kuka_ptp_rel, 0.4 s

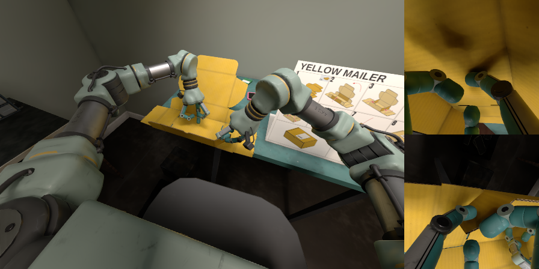R joints 76 20 -65 112 -133 113 159, 430 27 52, 2 37 -93, 30 88 36, 10, tips 0 -1 147, 16 9 108, -16 9 108. L joints 89 34 -88 76 -106 113 10, 527 174 15, -26 -26 -93, 96 5 -29, 10, tips 0 -1 145, 17 -9 109, -17 -9 108. Torso joints 249. Base. Head 17 49. Camera 98 23 442, 63 19 -75, 30 -96 0

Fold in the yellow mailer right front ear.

R: PTP_REL {A1 1.46, A2 -9.93, A3 -2.39, A4 -10.74, A5 2.00, A6 -0.96, A7 -5.22}
R: SET_thumb({thumb_x 0.0, thumb_y 1.0, thumb_z 0.4})
L: PTP_REL {A1 0.02, A2 0.03, A3 0.03, A4 0.14, A5 -0.01, A6 -0.01, A7 0.12}
L: GRIP(26.2)
